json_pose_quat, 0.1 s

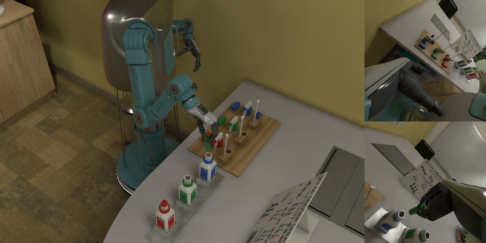R 361 -482 287, 7 -11 -99, 89 -45 11, 12, tips 15 32 124, 21 60 125, 4 59 126. L 190 133 183, -32 -92 -22, -80 14 58, 96, tips 15 12 123, 21 -106 124, 4 -106 125. Base. Camera 428 -1448 1281, -12 71 -69, 99 16 -1
{"right": {"position": [0.361, -0.482, 0.287], "rotation": [0.064, 0.852, 0.520, 0.001], "gripper": 0.012, "thumb": [0.015, 0.032, 0.124], "index": [0.021, 0.060, 0.125], "middle": [0.004, 0.059, 0.126]}, "left": {"position": [0.190, 0.133, 0.183], "rotation": [0.596, 0.629, -0.464, 0.185], "gripper": 0.096, "thumb": [0.015, 0.012, 0.123], "index": [0.021, -0.106, 0.124], "middle": [0.004, -0.106, 0.125]}, "base": [0.000, 0.000, 0.000]}

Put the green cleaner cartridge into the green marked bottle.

{"right": {"position": [0.333, -0.530, 0.286], "rotation": [0.072, 0.851, 0.519, 0.002], "gripper": 0.000, "thumb": [0.014, 0.036, 0.123], "index": [0.021, 0.058, 0.125], "middle": [0.004, 0.056, 0.125]}, "left": {"position": [0.191, 0.132, 0.183]}}
